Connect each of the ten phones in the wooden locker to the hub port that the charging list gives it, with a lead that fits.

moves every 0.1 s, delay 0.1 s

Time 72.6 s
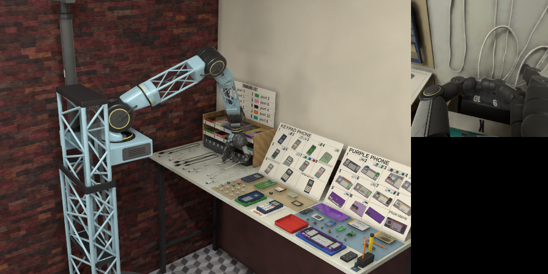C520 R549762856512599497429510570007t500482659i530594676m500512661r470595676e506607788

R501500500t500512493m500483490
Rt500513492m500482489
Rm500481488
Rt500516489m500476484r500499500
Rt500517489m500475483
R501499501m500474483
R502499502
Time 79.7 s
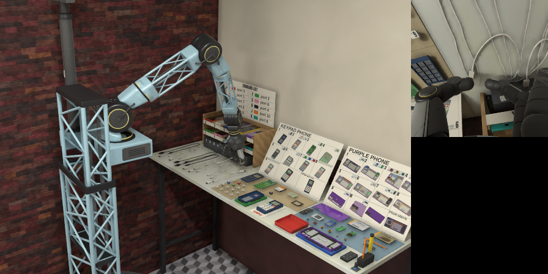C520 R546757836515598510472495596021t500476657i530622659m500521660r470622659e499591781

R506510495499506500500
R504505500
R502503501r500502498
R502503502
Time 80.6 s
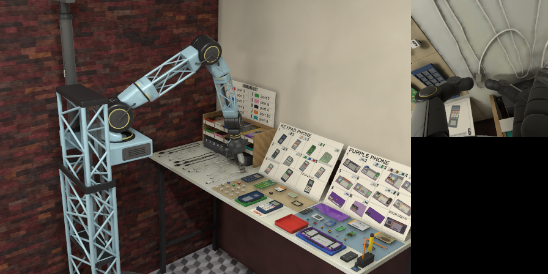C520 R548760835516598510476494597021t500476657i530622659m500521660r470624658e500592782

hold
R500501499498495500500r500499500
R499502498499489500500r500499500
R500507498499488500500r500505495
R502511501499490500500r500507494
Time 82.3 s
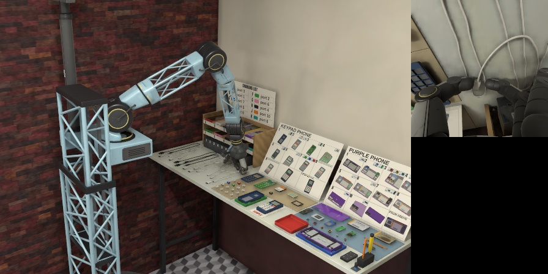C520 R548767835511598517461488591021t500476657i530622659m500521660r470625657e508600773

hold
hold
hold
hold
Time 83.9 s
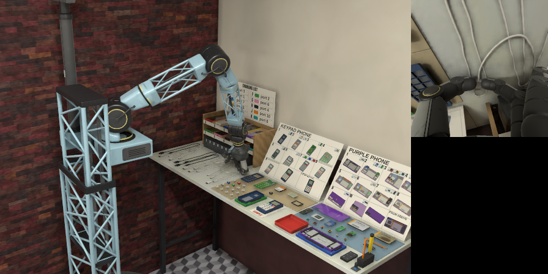C520 R549767835510597521461484591007t500482658i530615666m500513660r470619662e509601769

Ri500502499m500490495r500494504
Rt500507496i500501499m500489494r500496503
Rt500508496i500498501m500488494r500498502
Ri500496503m500487493r500495503
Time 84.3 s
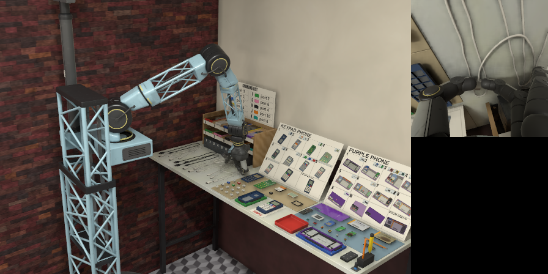C520 R549767835510597521461484591007t500482658i530614666m500513660r470613667e509601769

R500499500t500509495i500494504r500497502
R500498500i500494504m500486492
R500495500
R500492500t500510494i500496502m500484491r500504498
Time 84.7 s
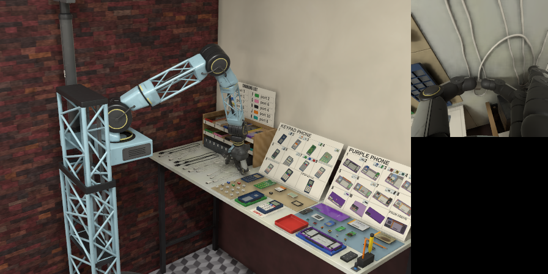C520 R549767835510597521461484591007t500482658i530608670m500513660r470606671e509601769

R499485501t500511494i500496502r500503498
R499480504500498500500i500495503
R498477510499492498500i500494503r500499501
R496479515497487497500
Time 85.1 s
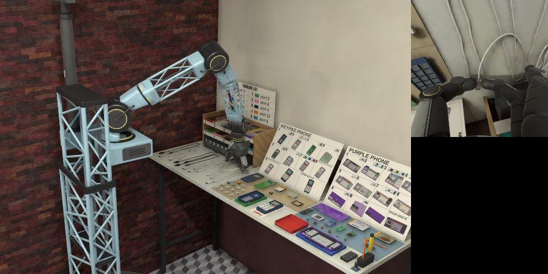C520 R548760837510597521457485589007t500482659i530602673m500513661r470609670e507596767

R496485517497485497500
R496492516497487498500i500497501
R497497513498488498500i500496501m500483490r500501499
R497498515498488498500
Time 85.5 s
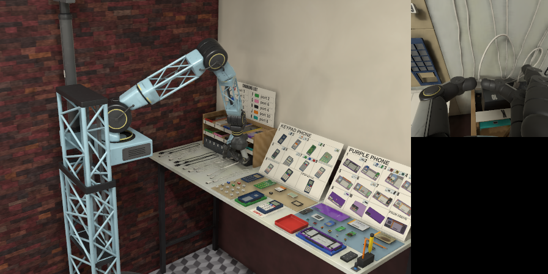C520 R547755842509598519442489581007t500482659i530597675m500513661r470606672e506595768

R496501518498487497500
R497505521498488497500
R498510520499492498500
R500513516
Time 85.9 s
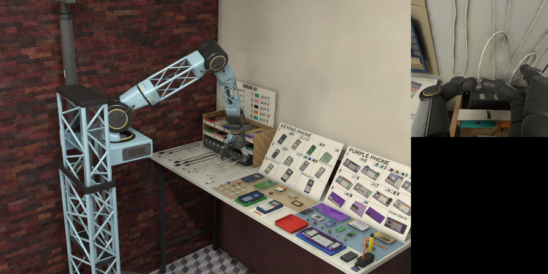C520 R546757851509598518429494570007t500482659i530595676m500513661r470603673e507599773

R502513509500499500500
R502510506
R501507503
R501504501
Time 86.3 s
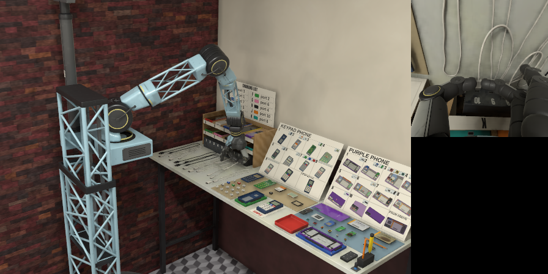C520 R546761854509598518428494569007t500482659i530595676m500513661r470603673e508603776

hold
hold
R500500500
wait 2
R502500501
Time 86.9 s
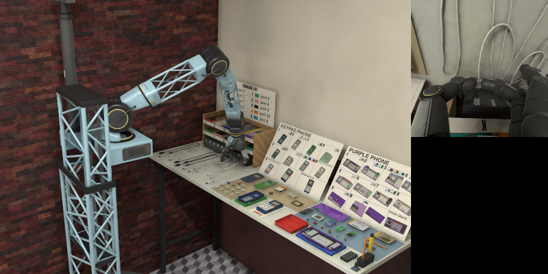C520 R547762854509598518428494569007t500482659i530595676m500513661r470603673e509604776

R504499503
R505500503
R504500503
R503500502
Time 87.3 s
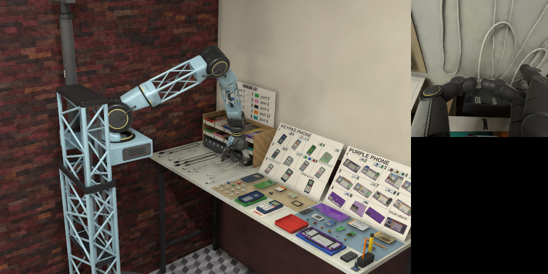C520 R548762855509598518428494569007t500482659i530595676m500513661r470603673e509605776

R502500502
R502500502
R502500502
hold
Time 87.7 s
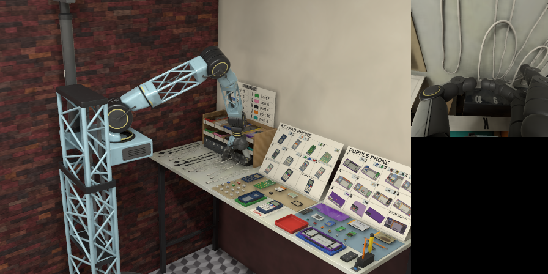C520 R549762855509598518428494569007t500482659i530595676m500513661r470603673e509606776

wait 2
Rt500515491m500476485
R501500502t500516490m500475484
R502499502m500475483
Rt500517490
R503499503
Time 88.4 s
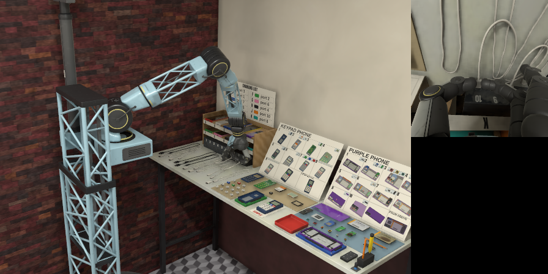C520 R549762855509598518428494569007t500482659i530595676m500513661r470603673e509606776

hold
R504499504
R504499504
R505499504
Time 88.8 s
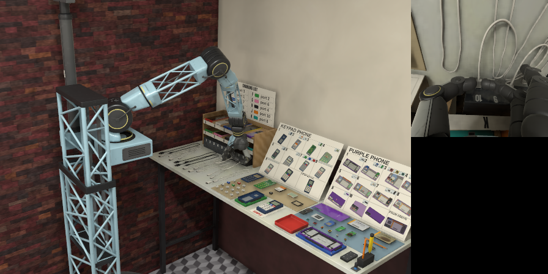C520 R549762856509598518428494569007t500483659i530595676m500513661r470603673e510606776

hold
R504500504
hold
hold
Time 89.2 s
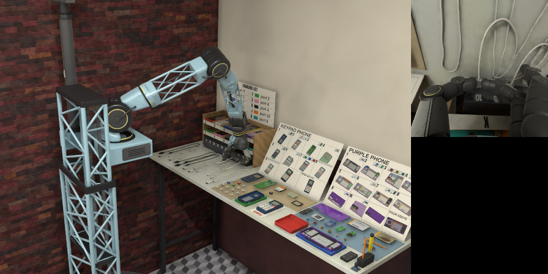C520 R549762856509598518428494569007t500483659i530595676m500513661r470603673e510606776

R501500503t500516490i500500501m500476484
R500500503500500500500t500514491m500477486r500506496
R500500502t500511493i500507497m500483490
R500500502t500504497i500517491m500495496r500512492
Rt500499499i500522487m500503499r500519485
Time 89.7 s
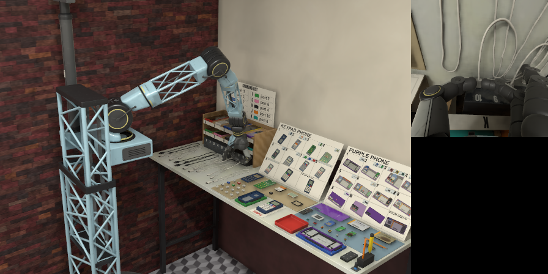C520 R549762856509598518428494569007t500483659i530599675m500513661r470605672e510606776

Rt500498499i500516489m500505499r500516487
Rt500498499i500510492
Ri500509492r500508493
Rm500501500
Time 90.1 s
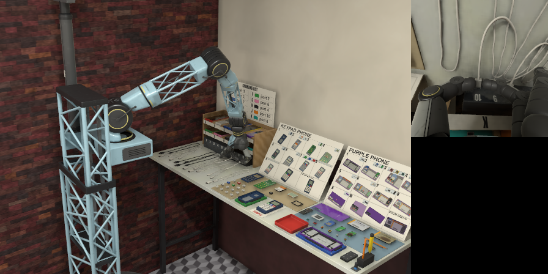C520 R549762857509598518428494569013t500481658i530619662m500517660r470617664e510606777

R499500499499500500500r500507494
R495502496498501500500r500503497
R491505493497503499500t500502500m500498500r500505496
R492504494t500505500m500495500
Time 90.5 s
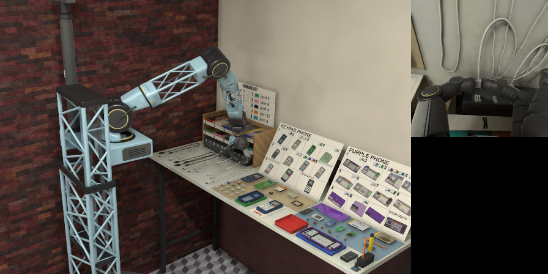C520 R549762856509598517428495569013t500481657i530624657m500517660r470620661e509606777

hold
R501500499499500500500t500501500i500499501m500498499r500503497
R501500500t500503498i500495504m500495497r500499500
Rt500505497i500493506m500491495r500496503
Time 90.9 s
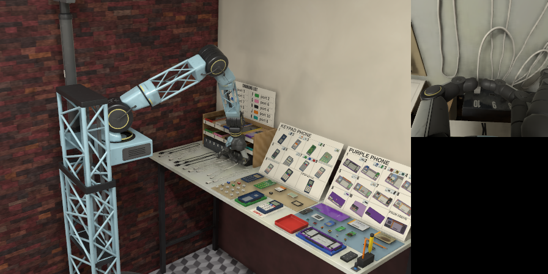C520 R547763854510598514430497571005t500484657i530624657m500513659r470622660e507604780

Rt500506497i500492506m500490495r500494505
Rt500498501i500504497m500503502r500508493
Rt500501500i500503498m500500501r500508493
Rt500502499i500495504m500497499r500502498
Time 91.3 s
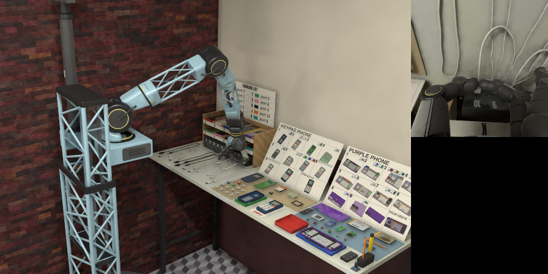C520 R547763854510598514430497571000t500486657i530621660m500509658r470618663e507604781

Rt500500501i500502498m500502502r500505496
Rm500503502r500505496
Rm500504502r500505495
Rm500502501r500505496
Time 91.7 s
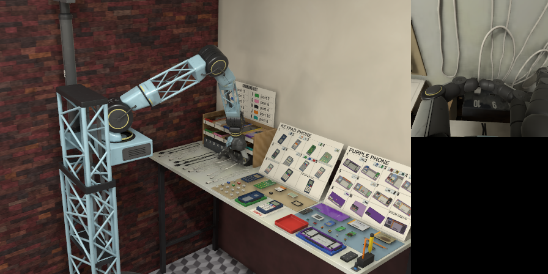C520 R547763854510598514430497571002t500486657i530623659m500511660r470621661e507604781

hold
R501500501i500501499
R502500502r500501499
R502499503
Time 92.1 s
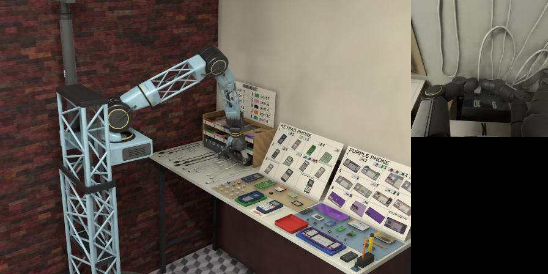C520 R547763854510598514430497571003t500486658i530624657m500512660r470624657e507605781

R503499504
R504499505
R505500506
R505499507t500500501
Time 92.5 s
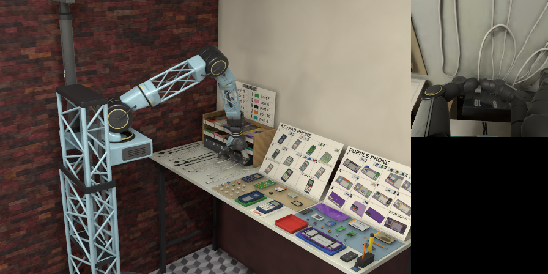C520 R548763854510599514430497571003t500485658i530625657m500512660r470625657e508605780

R506499508
R506499509
R507499510t500501500
R501501501500500500500
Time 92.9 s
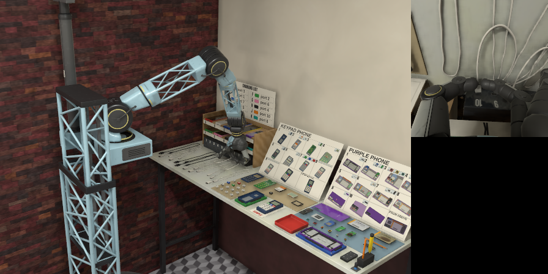C520 R548764855510599513430497572004t500485658i530625657m500512660r470625657e508606781

Rt500501501
Rt500501501
hold
Rt500501500
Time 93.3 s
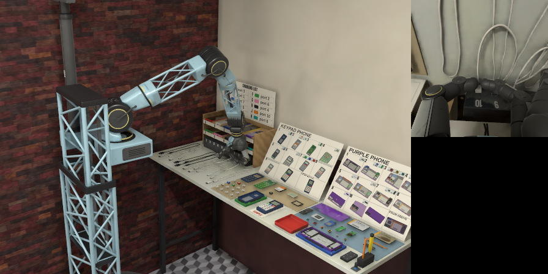C520 R548764854510599513430497572003t500486658i530625657m500512660r470625657e508605781

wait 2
R499500502
R497500502
R497500502
R497501503
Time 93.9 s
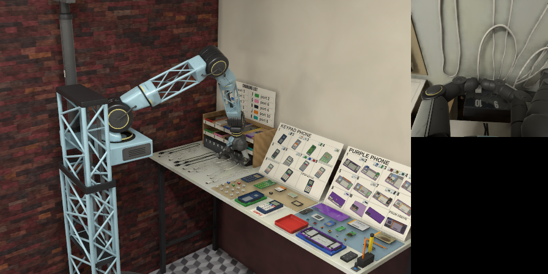C520 R548764855510599513430497572003t500486658i530625657m500512660r470625657e508605781

hold
hold
hold
hold
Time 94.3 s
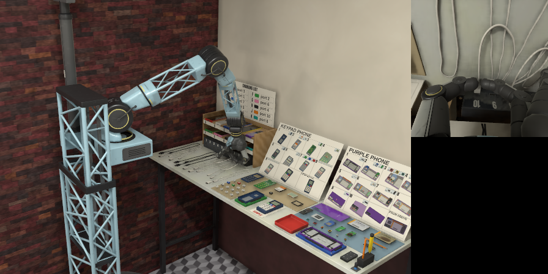C520 R547764855510599513430497572003t500486658i530625657m500512660r470625657e507605781

R500500501
hold
hold
hold
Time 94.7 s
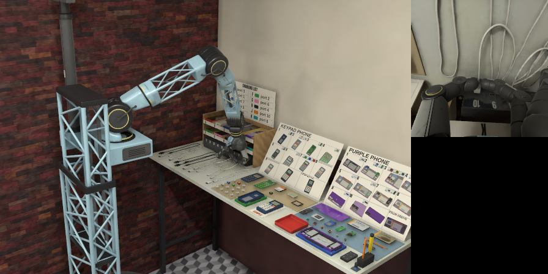C520 R547764855510599513430497572003t500486658i530625657m500512660r470625657e507605781

hold
hold
hold
hold
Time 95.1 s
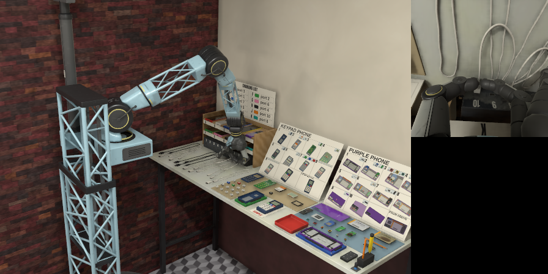C520 R547764855510599513430497572003t500486658i530625657m500512660r470625657e507605781

hold
hold
Rt500500499
hold
R501500501t500499500
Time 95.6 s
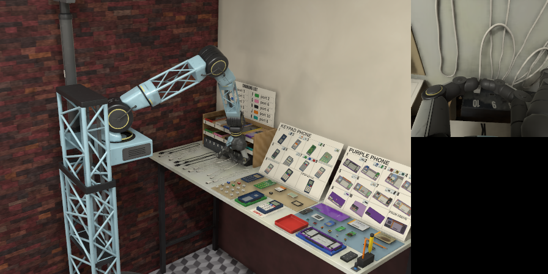C520 R547764855510599513430497572002t500486658i530625657m500512660r470625657e507605781

R503500501
R504500502
R505500503
R505500504
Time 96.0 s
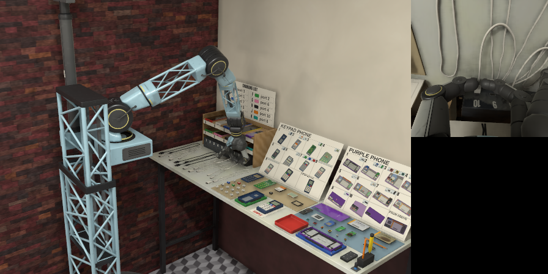C520 R548764855510599513430497572003t500486657i530625657m500512660r470625657e508606781

R506499505
R506499506
R507499508
R508499509t500499502
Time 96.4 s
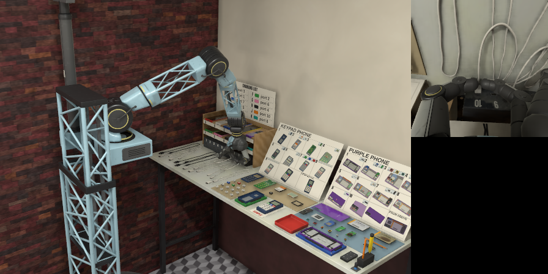C520 R548764855509599513431497572003t500486657i530625657m500512660r470625657e508606781

R500501501500500500500
R500500501
Rt500498503
R501500502
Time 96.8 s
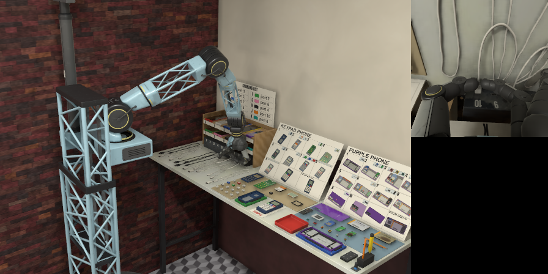C520 R548764855510599513431497572003t500486657i530625657m500512660r470625657e508606781

R501500502t500499502
hold
hold
R499499502500499500500
R497498502
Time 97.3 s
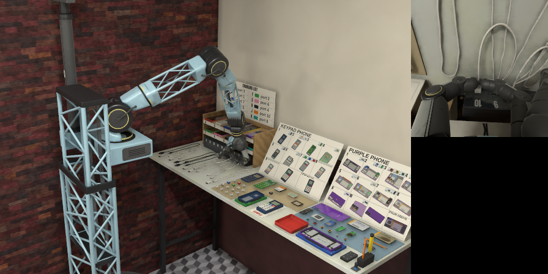C520 R548764855510599513431497572004t500485659i530625657m500512660r470625657e508606781

R497498503
R498499503
R499499503
Rt500501499
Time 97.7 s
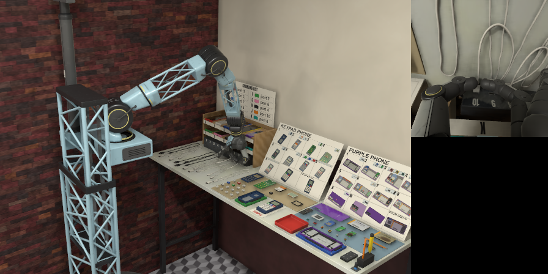C520 R547763856510599513430497572005t500484660i530625657m500512660r470625657e507605782

Rt500502499
R500500501t500502498
Rt500502498
Rt500502498
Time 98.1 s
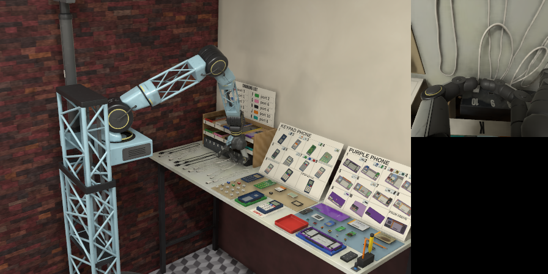C520 R547763856509599513430497572004t500485659i530625657m500512660r470625657e507605782

hold
Rt500502499
hold
R502500502t500502499
R503500503
R504499504t500502499
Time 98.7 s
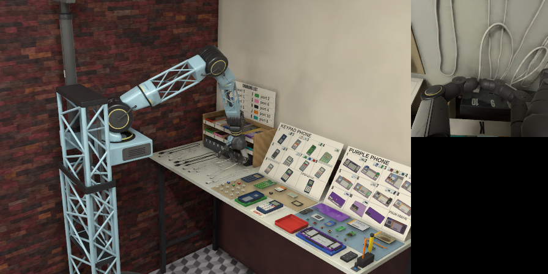C520 R547763856509599513430497572003t500485658i530625657m500512660r470625657e507605782

R505499505t500502499
R505499505
R506499506
R506499508t500501500
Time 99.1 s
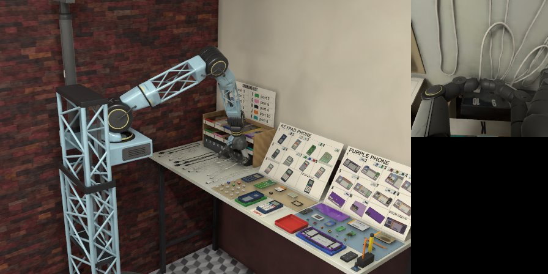C520 R548763856509599513431497572002t500486657i530625657m500512660r470625657e508606782

R507499509
R508499510t500500501
R500501501500500500500
Rt500500502
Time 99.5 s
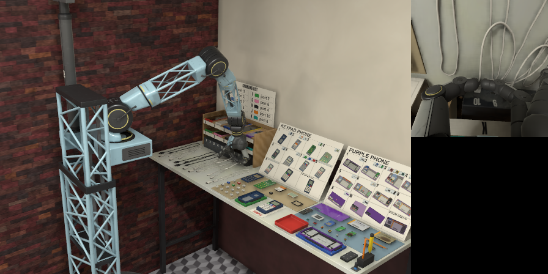C520 R548763856509599512431497572002t500487656i530625657m500512660r470625657e508606782

hold
Rt500500502
hold
Rt500499501
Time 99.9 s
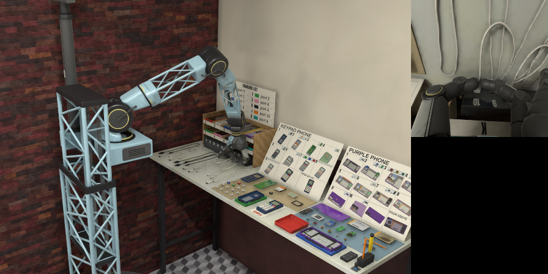C520 R548763856509599512431497572002t500487658i530625657m500512660r470625657e508606782

hold
R502499501t500497501m500502500
R502495501t500493501m500505500
R499489502t500488501m500508500
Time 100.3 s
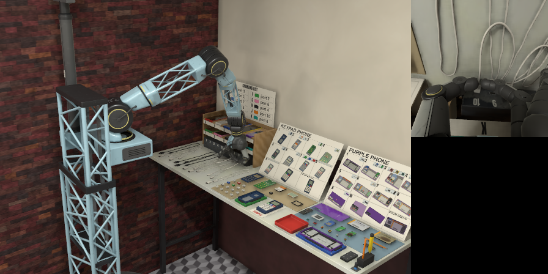C520 R548763856509599512431497572004t500486658i530625657m500513660r470625657e508606782

R489483505t500487501m500507500
R476478508500500500500t500489501
R455479513500503501500t500498499
R441482516499509503500t500502499
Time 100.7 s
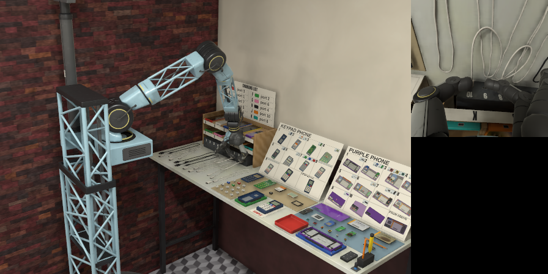C520 R539755859509599512432497573024t500473659i530625657m500521660r470625657e502597784

R435487518497523506500t500504499
R438490517496537508500
R442493515496546509500
R446496513495548508500
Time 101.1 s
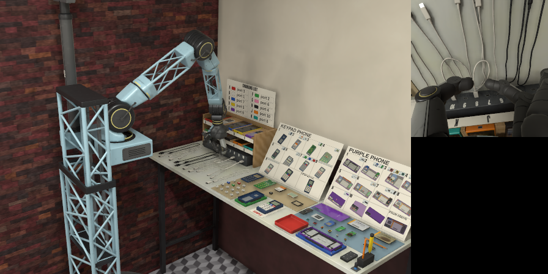C520 R514751866504600506471496595021t500477658i530625657m500521660r470625657e487587799

R451498511495549507500
R455500510495549506500
R459501508495549504500
R462502506495549503500e469497527
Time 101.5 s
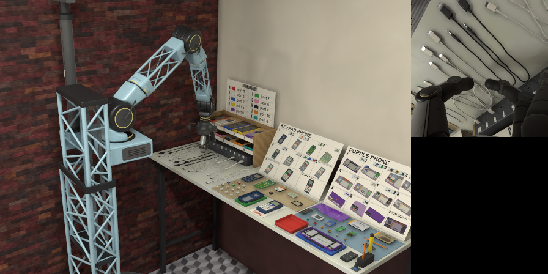C520 R496751870498600499538502592021t500477658i530625657m500521660r470625657e473584813

R465502506494549502500
R467503505494550501500
R469504504494549500500
R470505503494549499500
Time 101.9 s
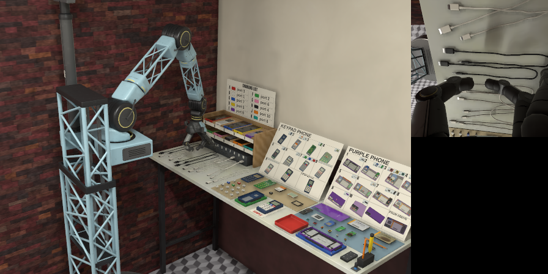C520 R482752872494600493588509546021t500477658i530625657m500521660r470625657e460584824

R473506501494549499500
R475507501494549498500
R476509500493549497500
R478509499493548497500
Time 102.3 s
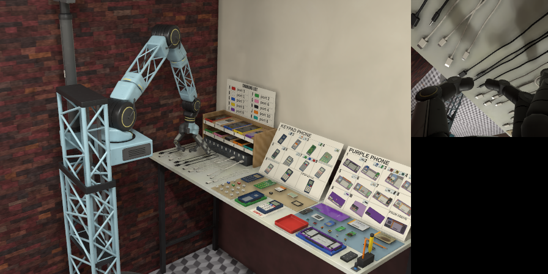C520 R473754873491599490599508487021t500477658i530625657m500521660r470625657e450584830

R481510497494544497500
R486510495494539497500
R489510495495532497500
R491509496496525497500
